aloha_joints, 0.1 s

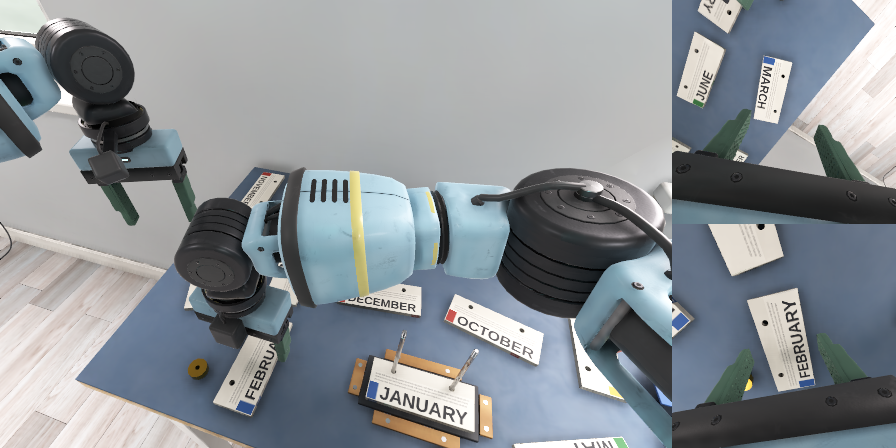R joints 118 -5 -97 83 87 -82 -73, 436 114 798, 0 1 -100, -30 -95 0, 75. L joints 131 42 -94 88 97 -93 51, 572 255 925, -1 0 -100, -9 100 0, 75. Torso joints 341. Base. Head 0 44. Camera 218 0 1245, 72 0 -69, 0 -100 0
[2.290, 0.737, -1.642, 1.537, 1.697, -1.622, 0.892, 0.68, 2.053, -0.094, -1.696, 1.454, 1.519, -1.440, -1.280, 0.68, 0.341, 0.000, 0.000, 0.000, -0.002, 0.768]

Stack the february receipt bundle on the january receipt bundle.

[2.290, 0.737, -1.642, 1.537, 1.697, -1.622, 0.892, 0.68, 2.030, -0.098, -1.713, 1.442, 1.496, -1.424, -1.292, 0.68, 0.341, 0.000, 0.000, 0.000, -0.002, 0.768]
